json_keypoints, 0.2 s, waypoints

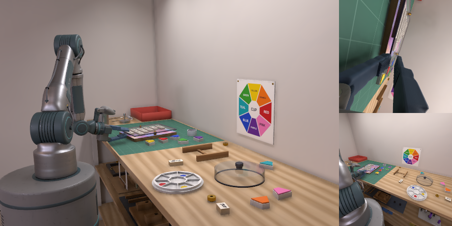R 427 321 59, 97 10 -24, 24 1 97, 13. Base. Camera -107 -1209 414, 45 88 -16, 88 -46 -3
{"arm": {"points": [310.5, 309.3, 87.4, 422.6, 320.7, 43.1, 430.4, 321.0, 75.1]}, "base": [0.0, 0.0, 0.000]}

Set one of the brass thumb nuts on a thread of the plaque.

{"arm": {"points": [310.9, 309.7, 100.4, 420.2, 320.9, 45.6, 433.1, 320.5, 95.9]}, "base": [0.1, -0.1, 0.000]}
